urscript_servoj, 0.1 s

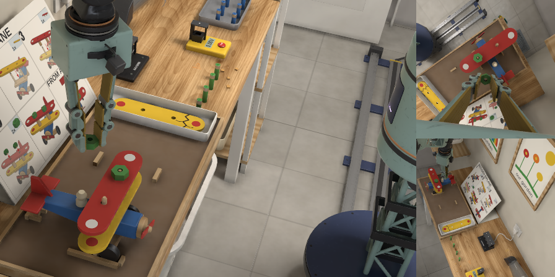R joints -42 52 75 0 54 -96, 737 626 227, 0 0 -100, 68 74 0, 28. Torso joints 210. Camera 352 1591 1076, 13 -77 -63, -96 -25 12
servoj([-0.7249, 0.9007, 1.3004, -0.0023, 0.9378, -1.6741])
rq_move(214)
set_torso([0.210])

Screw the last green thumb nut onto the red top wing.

servoj([-0.7515, 0.8976, 1.3034, 0.0087, 0.9397, -1.9244])
rq_move(231)
